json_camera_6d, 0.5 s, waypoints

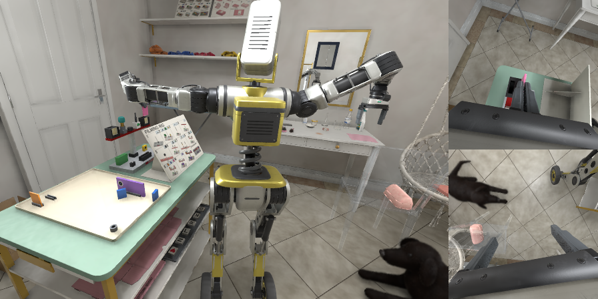R 756 -145 1047, -4 93 37, -100 -2 -6, 110. L -508 -277 1271, 13 55 83, 96 14 -24, 3. Base. Camera 560, 4 -93 -37
{"right": {"position": [0.756, -0.145, 1.047], "rotation": [0.045, 0.374, -0.926, -0.998, -0.024, -0.058], "gripper": 0.110}, "left": {"position": [-0.508, -0.277, 1.271], "rotation": [0.249, -0.825, 0.508, 0.960, 0.140, -0.243], "gripper": 0.003}, "base": [0.000, 0.000, 0.000]}

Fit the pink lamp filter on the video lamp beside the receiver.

{"right": {"position": [0.757, -0.144, 1.047], "rotation": [0.045, 0.374, -0.926, -0.998, -0.025, -0.058], "gripper": 0.110}, "left": {"position": [-0.509, -0.273, 1.273], "rotation": [0.248, -0.825, 0.508, 0.960, 0.140, -0.242], "gripper": 0.000}, "base": [0.000, 0.000, 0.000]}
